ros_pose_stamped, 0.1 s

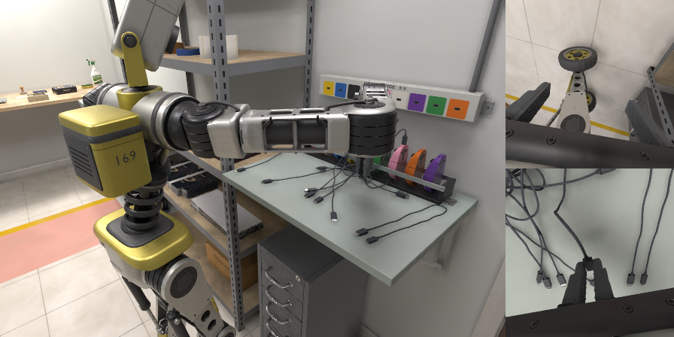R 437 -406 1030, -2 -1 -100, -18 -98 2, 12. L 145 336 523, -23 -31 -92, 96 -24 -16, 110. Base. Camera -333 -665 1408, 68 59 -43, 64 -77 -3
right_pose: {position: {x: 0.4370, y: -0.4062, z: 1.0299}, orientation: {x: 0.996, y: -0.092, z: -0.007, w: 0.008}}
right_gripper: {position: 0.0118}
left_pose: {position: {x: 0.1446, y: 0.3358, z: 0.5230}, orientation: {x: 0.764, y: 0.615, z: -0.190, w: 0.051}}
left_gripper: {position: 0.1100}
base: {forward: 0.0000, left: 0.0000, turn_left: 0.000}

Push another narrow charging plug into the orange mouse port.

right_pose: {position: {x: 0.4861, y: -0.4376, z: 1.0593}, orientation: {x: 0.982, y: -0.097, z: 0.161, w: 0.026}}
right_gripper: {position: 0.0000}
base: {forward: -0.0001, left: 0.0000, turn_left: 0.000}
